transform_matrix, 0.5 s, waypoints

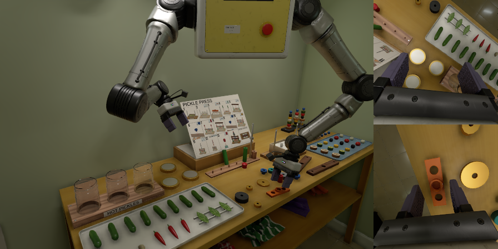R -18 -218 54, -14 32 -94, 91 41 0, 50. L 92 214 279, -35 -50 -79, -83 55 2, 94. Base. Camera -874 232 594, 95 -5 -31, -5 -100 0
right matrix: -0.383 0.913 -0.143 -0.018 0.856 0.409 0.316 -0.218 0.347 -0.001 -0.938 0.054; gripper: 0.050
left matrix: -0.423 -0.835 -0.352 0.092 -0.665 0.550 -0.505 0.214 0.615 0.021 -0.788 0.279; gripper: 0.094
base: 0.000 0.000 0.000

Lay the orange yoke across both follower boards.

right matrix: -0.380 0.914 -0.141 -0.020 0.859 0.405 0.313 -0.216 0.343 -0.002 -0.939 0.046
left matrix: -0.423 -0.835 -0.352 0.093 -0.665 0.550 -0.505 0.214 0.615 0.020 -0.788 0.279
